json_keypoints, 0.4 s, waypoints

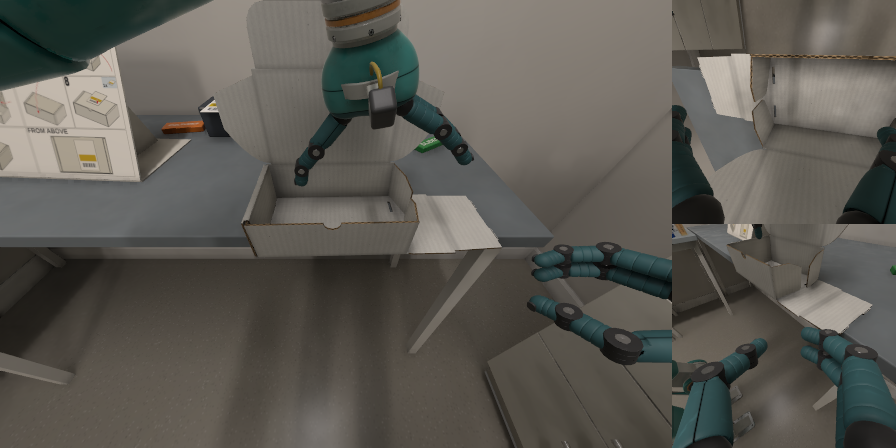R 312 -231 800, 52 73 -44, 81 -58 0, 37, tips 0 -27 146, 12 27 146, -12 26 146. L 445 -56 856, 10 -22 -97, 2 98 -22, 126, tips 0 102 126, 12 -101 130, -12 -102 129. Base. Head 0 45. Camera 189 0 1018, 71 0 -71, 0 -100 0
{"right": {"points": [249.3, -318.8, 853.2, 289.2, -214.7, 800.4, 335.4, -247.8, 800.5], "thumb": [0.0, -27.4, 145.7], "index": [11.5, 26.6, 146.5], "middle": [-11.5, 26.5, 146.1]}, "left": {"points": [433.5, -29.7, 972.6, 446.7, 14.9, 840.1, 443.5, -127.5, 872.3], "thumb": [0.0, 102.1, 125.5], "index": [11.5, -100.8, 129.6], "middle": [-11.5, -102.2, 128.6]}, "base": [0.0, 0.0, 0.000], "head": [-0.001, 0.783]}

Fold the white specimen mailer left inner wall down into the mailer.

{"right": {"points": [249.0, -313.1, 822.4, 295.4, -212.2, 768.8, 339.5, -248.3, 769.2], "thumb": [0.0, -27.7, 145.7], "index": [11.5, 26.6, 146.3], "middle": [-11.5, 25.5, 145.4]}, "left": {"points": [442.0, -26.5, 928.9, 448.5, 3.7, 791.8, 446.4, -134.5, 839.1], "thumb": [0.0, 102.4, 125.2], "index": [11.5, -102.3, 128.2], "middle": [-11.5, -102.5, 128.4]}, "base": [0.1, -0.1, 0.000]}
